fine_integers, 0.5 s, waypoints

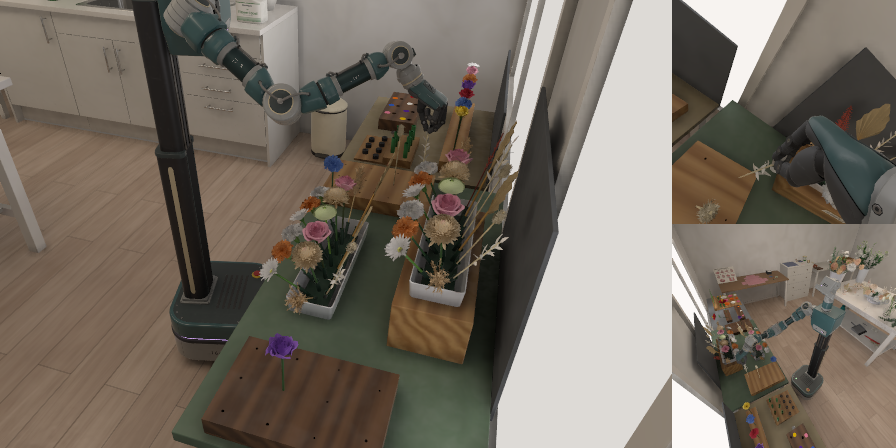R 716 -239 285, 1 1 -100, 97 -25 1, 0, tips 15 39 124, 24 48 125, 6 50 125, -9 40 59, -20 38 55. Base. Camera 479 -1552 893, -1 81 -59, 100 3 3
71618,-23908,28507,-24853,-19150,-284,0,1504,3879,12386,2351,4818,12506,630,5000,12483,-938,4011,5888,-2022,3831,5549,0,0,0

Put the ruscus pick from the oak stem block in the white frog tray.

69486,-24945,38725,-26093,-20309,-2113,0,1595,4943,12005,2235,4445,12377,532,4549,12276,-961,4038,5899,-1979,3870,5567,0,-20,0
